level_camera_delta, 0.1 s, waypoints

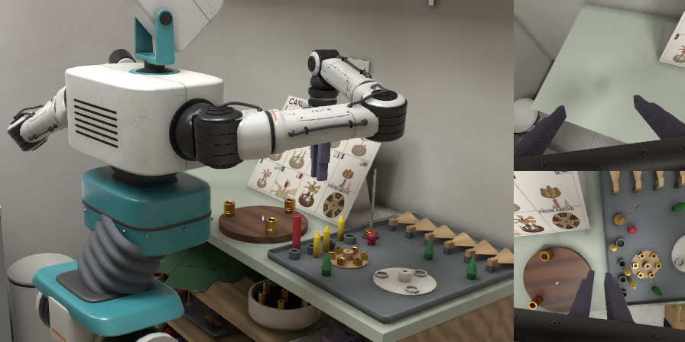R 155 451 1548, -1 100 0, 36 0 -93, 20. L -286 459 1931, 24 87 44, 88 0 -48, 128. Base. Camera 618, 1 28 96, 100 -2 0

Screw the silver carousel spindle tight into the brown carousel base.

R583459507500419499500 L500500500499500500500 B501500500
